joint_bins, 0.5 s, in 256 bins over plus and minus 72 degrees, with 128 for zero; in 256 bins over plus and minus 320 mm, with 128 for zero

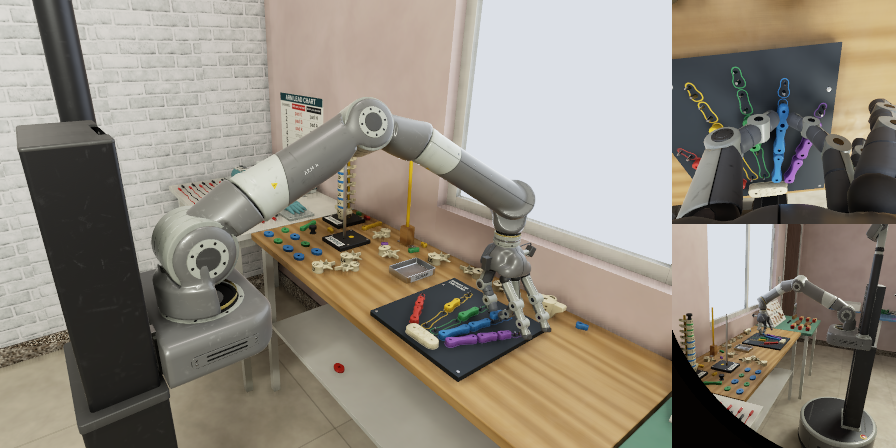R joints -1 59 -25 68 4 68 56, 729 -170 53, -1 -5 -100, -17 -98 5, 9, tips 0 -18 176, 30 113 166, 0 14 178, -30 113 166. Torso joints 709. Base. Camera -127 -684 644, 53 76 -37, 82 -58 0

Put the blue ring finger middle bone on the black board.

128 128 128 129 129 126 129 0 128 128 128 128 128 128 128 128 128 128 128 128 128 128 128 128
